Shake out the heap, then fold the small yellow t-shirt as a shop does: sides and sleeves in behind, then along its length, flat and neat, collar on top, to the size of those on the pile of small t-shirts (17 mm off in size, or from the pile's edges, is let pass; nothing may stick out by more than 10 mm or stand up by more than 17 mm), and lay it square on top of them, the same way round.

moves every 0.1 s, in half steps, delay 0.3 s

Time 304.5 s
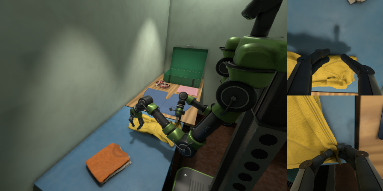C527 R577680478499600500546501589010t500486645i512512647m488514646e656640446 L491659440500600500411500547027t500523646i512479646m488479646e566639380

Rt500503501i500496500m500495500
Rt500504500i500495500m500495500
Rt500499500i500495500m500495500
Rt500499500i500494499m500495500
R502504501m500494500
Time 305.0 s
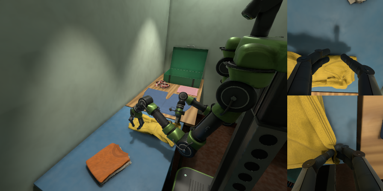C527 R576680477499600500546501589000t500491645i512506647m488507647e656640446 L491659440500600500411500547027t500523646i512479646m488479646e566639380

Rt500509497i500492496m500493497
Rt500520490i500484491m500486491
Rt500528483i500477486m500479486
Rm500480488
Ri500478487
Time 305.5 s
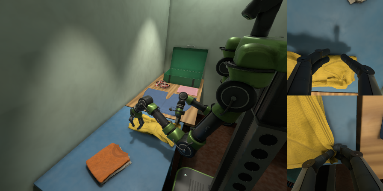C527 R576680477499600500546500589000t500490645i512503647m488503647e656640446 L491659440500600500411500547027t500523646i512479646m488479646e566639380

Rt500526485
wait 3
R501494498504500499500
R501488496505500497500
R500484494507500496500
R500484492507500496500
R499482490507500496500
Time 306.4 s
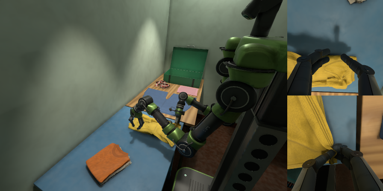C527 R576680477500600501546499589000t500492644i512503647m488503646e656640446 L491659440500600500411500547027t500523646i512479646m488479646e566639380

R499482488507498496500
R497482486509498496500
R494484483511500495500
R493484479513500495500
R492484477513500493500
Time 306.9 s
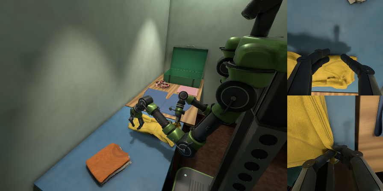C527 R576676475503600507546493589000t500492644i512503647m488503646e657641448 L491659440500600500411500547027t500523646i512479646m488479646e566639380

R492486475513500493500
R492490475513500493500
R491494473515500494500
R489498474515498492500
R489500474516498492500
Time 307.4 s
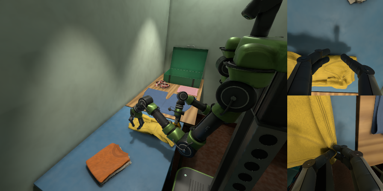C527 R574673471508598516545482587000t500492644i512503647m488503646e657641453 L491659440500600500411500547027t500523646i512479646m488479646e566639380

R489502474516498492500
R492504475516498492500
R492504475516498492500
R494506477515498492500
R495506479513498495500
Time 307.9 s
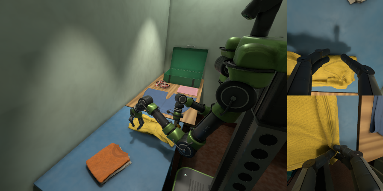C527 R572673466514595528543468585000t500492644i512503647m488503646e654642458 L491659440500600500411500547027t500523646i512479646m488479646e566639380

R495508481511498495500
R496510483511498495500
R496514484511498493500
R497512486511500493500
R496512491511500495500
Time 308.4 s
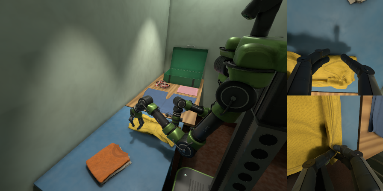C527 R570674461519590538539457581000t500492644i512503647m488503646e649643461 L491659440500600500411500547027t500523646i512479646m488479646e566639380

R498510492509500496500
R498508492507500496500
R499506494507500496500
R499504496
hold
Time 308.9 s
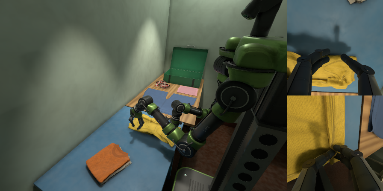C527 R569677459523586546537449578000t500492644i512503647m488503646e646643462 L491659440500600500411500547027t500523646i512479646m488479646e566639380

hold
hold
hold
hold
R504500499
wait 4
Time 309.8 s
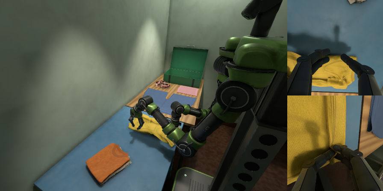C527 R569678459524585548536447576000t500492644i512503647m488502646e644643462 L491659440500600500411500547027t500523646i512479646m488479646e566639380

R497494495500500502500
R495490489
R493490487
R495494487
R495498489
R495500489
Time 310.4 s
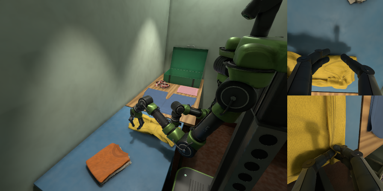C527 R569677458523585548537447576000t500492644i512503647m488502646e644643462 L491659440500600500411500547027t500523646i512479646m488479646e566639380

R496502491
R498504490
hold
R501502496
hold
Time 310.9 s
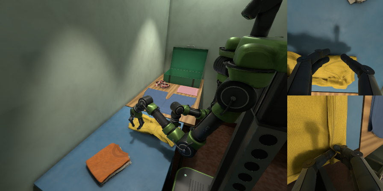C527 R567677455523585548537447576000t500492644i512503647m488502646e642643461 L491659440500600500411500547027t500523646i512479646m488479646e566639380

hold
Rt500523487i500481489m500484491
R500496498499500502500t500509494i500495495m500497496
Rt500493500i500511499m500512500
R501494498t500487502i500516500m500516501
R501496496t500484503i500517501m500517502
R500498494t500491502i500510501m500510501
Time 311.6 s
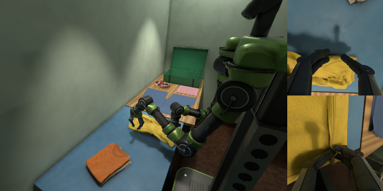C527 R567677455523585548537447577000t500493643i512505646m488504645e641644461 L491659440500600500411500547027t500523646i512479646m488479646e566639380

R498498492493500504500t500497500i500504500m500504500
R496500491485500506500
R495500487482500509500i500499500
R494500485480500509500
R494500483480500511500
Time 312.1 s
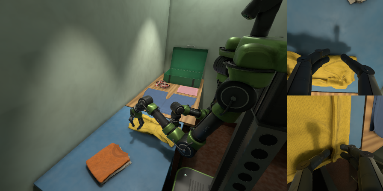C527 R566677454521586546538450578025t500479646i512521646m488521646e641644461 L491659440500600500411500547027t500523646i512479646m488479646e566639380

R496500483480500509500
R496502483480500509500
R493502481480500509500
R493502481480500511500
R493502481480500511500
